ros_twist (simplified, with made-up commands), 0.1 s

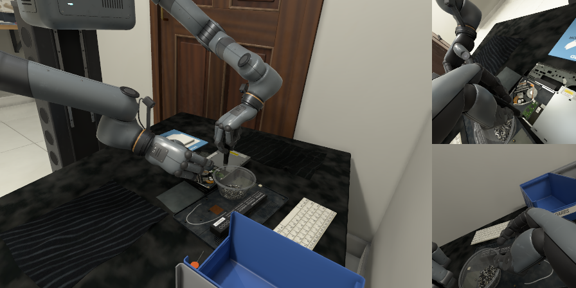R 545 -19 634, 30 81 -50, 94 -35 1, 8, tips 17 29 123, 25 64 125, 6 44 75, -13 40 67. L 520 126 615, 0 0 -100, 34 94 0, 8, tips 16 -34 123, 24 -58 124, 6 -59 124, -14 -43 56. Base. Camera 882 -469 960, -50 74 -44, 81 59 7

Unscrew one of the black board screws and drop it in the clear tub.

right_twist: {linear: {x: 0.000, y: 0.000, z: 0.000}, angular: {x: 0.00, y: 0.00, z: 0.00}}
right_gripper: {position: 0.008}
right_thumb: {thumb_x: 0.000, thumb_y: 0.000, thumb_z: 0.000}
right_index: {index_x: 0.000, index_y: 0.000, index_z: 0.000}
right_middle: {middle_x: 0.000, middle_y: 0.000, middle_z: 0.000}
right_ring: {ring_x: 0.000, ring_y: 0.000, ring_z: 0.000}
left_twist: {linear: {x: -0.002, y: -0.008, z: 0.011}, angular: {x: 0.03, y: 0.01, z: 2.06}}
left_gripper: {position: 0.000}
left_thumb: {thumb_x: 0.000, thumb_y: 0.000, thumb_z: 0.000}
left_index: {index_x: 0.000, index_y: 0.000, index_z: 0.000}
left_middle: {middle_x: 0.000, middle_y: 0.000, middle_z: 0.000}
left_ring: {ring_x: 0.000, ring_y: 0.000, ring_z: 0.000}
cmd_vel: {linear: {x: 0.000, y: 0.000}, angular: {z: 0.00}}
